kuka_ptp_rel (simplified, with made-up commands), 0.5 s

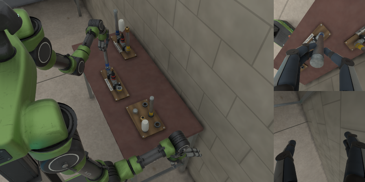R joints 0 8 92 0 -106 9, 582 -235 947, 55 -11 -83, 82 -13 56, 126, tips 0 -75 146, 12 74 147, -12 74 147. L joints 49 31 69 7 -64 169, 496 693 1002, -5 -5 -100, 77 63 -7, 16, tips 0 18 144, 12 -16 146, -12 -16 146. Torso joints 771. Base. Camera 154 -593 2129, 26 58 -78, 90 -43 -1

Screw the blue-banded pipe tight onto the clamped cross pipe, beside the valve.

L: PTP_REL {A1 0.05, A2 -0.21, A3 -1.59, A4 0.41, A5 1.88, A6 -0.90}
L: GRIP(1.2)
